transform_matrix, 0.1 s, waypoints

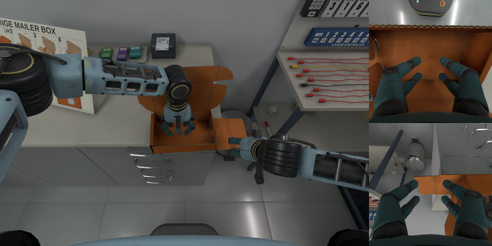R 392 -195 951, 55 3 -83, -6 100 0, 45, tips 18 -30 131, 19 31 131, -19 31 131, -19 -31 131. L 462 20 939, 0 1 -100, -6 100 1, 35, tips 19 26 131, 19 -26 131, -19 -26 131, -19 26 131. Base. Head 0 56. Camera 124 -2 1485, 55 0 -83, 0 -100 0
right matrix: -0.831 -0.056 0.553 0.392 -0.045 0.998 0.033 -0.195 -0.554 0.002 -0.833 0.951; gripper: 0.045; thumb: 0.018 -0.030 0.131; index: 0.019 0.031 0.131; middle: -0.019 0.031 0.131; ring: -0.019 -0.031 0.131
left matrix: -0.998 -0.060 -0.003 0.462 -0.060 0.998 0.007 0.020 0.002 0.007 -1.000 0.939; gripper: 0.035; thumb: 0.019 0.026 0.131; index: 0.019 -0.026 0.131; middle: -0.019 -0.026 0.131; ring: -0.019 0.026 0.131
base: 0.000 0.000 0.000
head: -0.003 0.984

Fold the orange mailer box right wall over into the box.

right matrix: -0.716 -0.061 0.695 0.372 -0.042 0.998 0.045 -0.247 -0.697 0.003 -0.717 0.877; thumb: 0.018 -0.030 0.132
left matrix: -0.998 -0.059 0.002 0.462 -0.059 0.998 0.002 0.019 -0.003 0.002 -1.000 0.908; thumb: 0.019 0.025 0.131; index: 0.019 -0.024 0.131; middle: -0.019 -0.025 0.131
head: 0.001 0.984
